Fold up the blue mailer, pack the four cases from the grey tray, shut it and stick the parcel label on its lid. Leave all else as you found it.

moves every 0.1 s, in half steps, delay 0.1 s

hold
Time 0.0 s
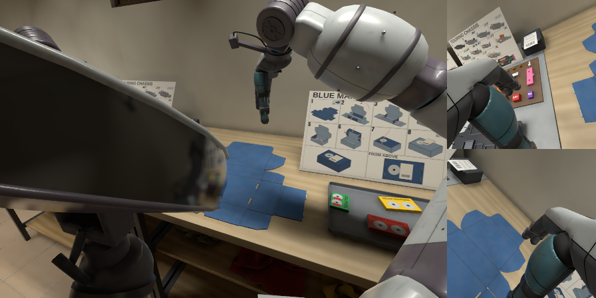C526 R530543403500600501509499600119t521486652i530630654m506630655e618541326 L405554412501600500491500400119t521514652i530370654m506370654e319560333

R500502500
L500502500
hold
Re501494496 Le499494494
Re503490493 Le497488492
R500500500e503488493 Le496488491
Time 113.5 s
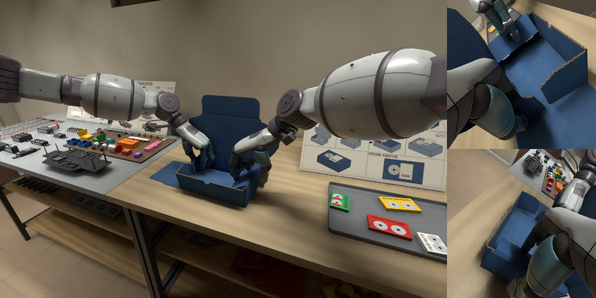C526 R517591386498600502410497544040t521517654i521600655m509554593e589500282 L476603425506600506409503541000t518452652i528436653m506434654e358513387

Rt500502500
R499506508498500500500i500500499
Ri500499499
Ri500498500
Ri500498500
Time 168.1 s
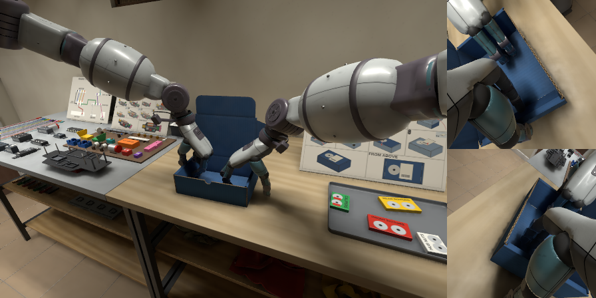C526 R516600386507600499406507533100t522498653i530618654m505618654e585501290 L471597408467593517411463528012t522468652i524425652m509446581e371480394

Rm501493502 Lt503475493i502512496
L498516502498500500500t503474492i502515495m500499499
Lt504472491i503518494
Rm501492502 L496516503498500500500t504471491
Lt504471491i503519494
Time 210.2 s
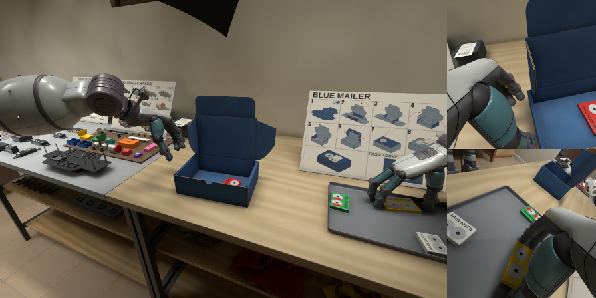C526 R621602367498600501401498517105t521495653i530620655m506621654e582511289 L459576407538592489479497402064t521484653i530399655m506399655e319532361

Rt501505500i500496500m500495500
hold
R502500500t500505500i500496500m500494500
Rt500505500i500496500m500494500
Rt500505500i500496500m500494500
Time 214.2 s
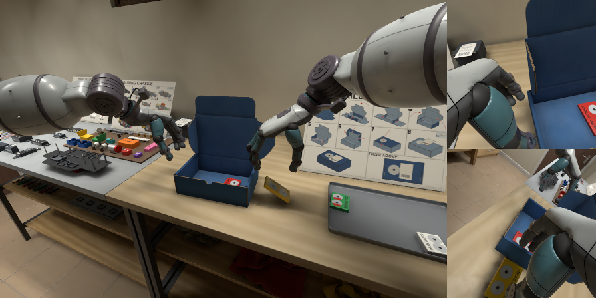C526 R533575380501600499404501526076t522512653i530607655m505609654e593490276 L459576407538592489479497402064t521484653i530399655m506399655e319532361

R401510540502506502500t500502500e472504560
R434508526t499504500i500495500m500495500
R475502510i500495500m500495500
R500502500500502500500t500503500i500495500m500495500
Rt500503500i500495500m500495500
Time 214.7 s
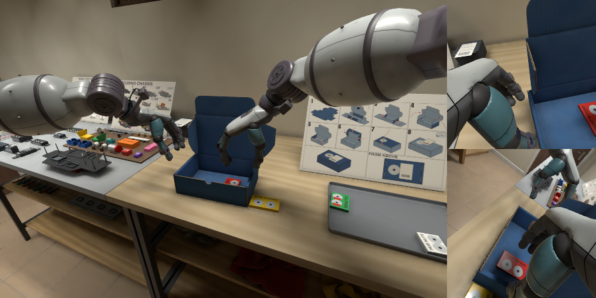C526 R513577388500600500405500531063t521518653i530601655m506602655e587490288 L459576407538592489479497402064t521484653i530399655m506399655e319532361

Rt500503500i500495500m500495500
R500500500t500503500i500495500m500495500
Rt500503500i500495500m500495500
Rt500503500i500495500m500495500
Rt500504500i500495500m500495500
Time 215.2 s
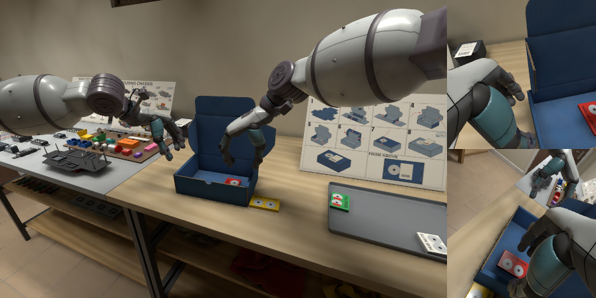C526 R513577387500600499405500531053t521521653i530594655m506595655e587490287 L459576407538592489479497402064t521484653i530399655m506399655e319532361

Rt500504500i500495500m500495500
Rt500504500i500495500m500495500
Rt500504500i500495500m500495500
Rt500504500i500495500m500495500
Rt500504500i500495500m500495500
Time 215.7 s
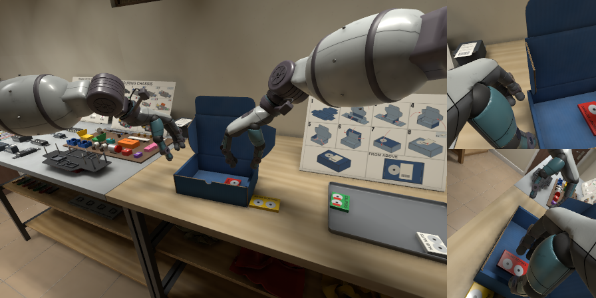C526 R513577387500600499405500531039t521527653i530586655m506587655e587490287 L459576407538592489479497402064t521484653i530399655m506399655e319532361

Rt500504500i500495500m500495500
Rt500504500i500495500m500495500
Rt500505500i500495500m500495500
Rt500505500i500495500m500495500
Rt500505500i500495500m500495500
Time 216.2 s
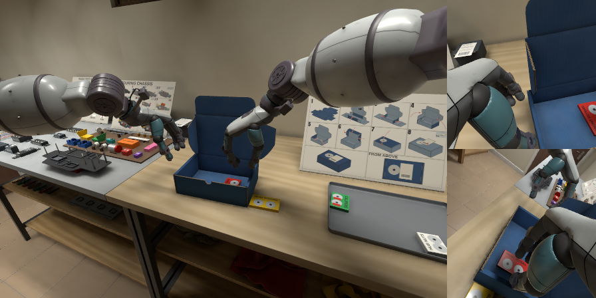C526 R513577387500600499405500531025t522533653i530578655m506579655e587490287 L459576407538592489479497402064t521484653i530399655m506399655e319532361

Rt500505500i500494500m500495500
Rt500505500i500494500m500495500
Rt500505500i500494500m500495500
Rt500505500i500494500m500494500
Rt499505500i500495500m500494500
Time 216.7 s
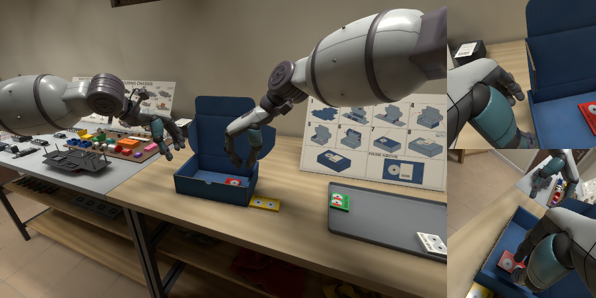C526 R513577387500600499405500531009t522541653i530569655m506571655e587490287 L459576407538592489479497402064t521484653i530399655m506399655e319532361

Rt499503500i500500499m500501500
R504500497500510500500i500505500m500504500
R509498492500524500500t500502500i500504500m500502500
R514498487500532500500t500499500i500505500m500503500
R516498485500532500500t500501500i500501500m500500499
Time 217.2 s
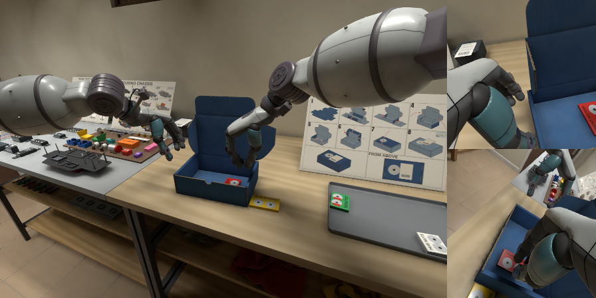C526 R514577387500600499409501542004t521546653i530570655m506570655e590488283 L459576407538592489479497402064t521484653i530399655m506399655e319532361

R513500483500532500500t500497500i500504500m500504500e515474469
R514498485502532500500t500499500i500501500m500501500e515470471
R514498487502532500500t500496500i500503500m500504500e513470471
R514500487500534500500t500499500i501500500m501500500
R514496487500534500500t500497500i500503500m500503500
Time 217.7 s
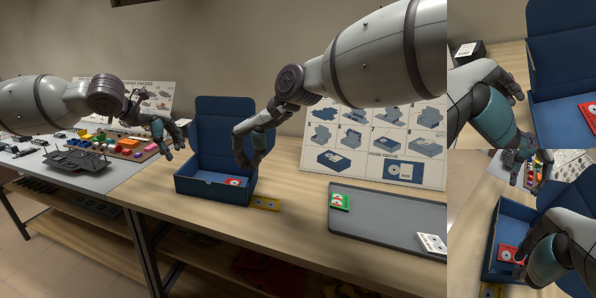C526 R518577383500600499424501564009t521543653i530573655m506573654e593483277 L459576407538592488479496402064t521484653i530399655m506399655e319532361

R514500485500532500500t501500500i500501500m499500500
R514500485500532500500t500497500i500504500m500503500
R514496487500532500500t500499500i500501500m500501500
R514498485500532500500t500496500i500503500m500503500
R512500486500532498500t500499500i499500500m500501500e508502476
